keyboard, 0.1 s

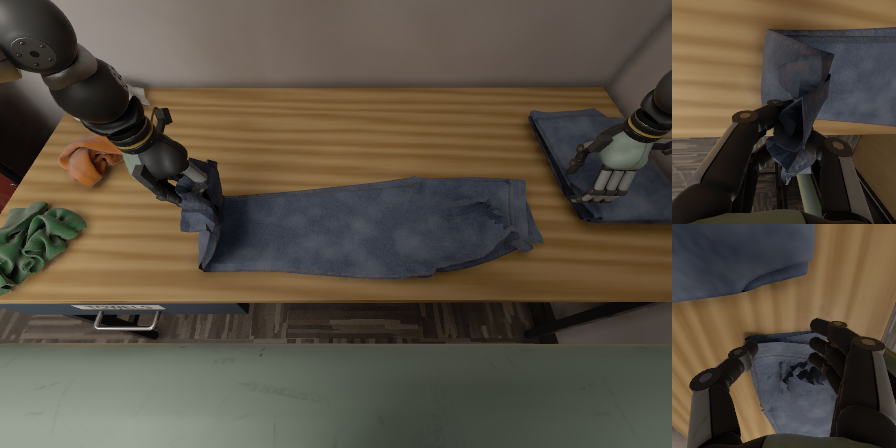R 537 526 402, -1 100 0, -1 0 -100, 60, tips 0 -40 145, 23 38 147, 0 38 147, -23 37 147. L -276 470 333, 11 99 4, 99 -11 -1, 1, tips 0 7 142, 23 8 142, 0 -12 149, -23 9 141. Base. Head 0 60. Camera 1428, 0 87 49, 100 0 0

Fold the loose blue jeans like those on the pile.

L> d13 r1 j1 x1
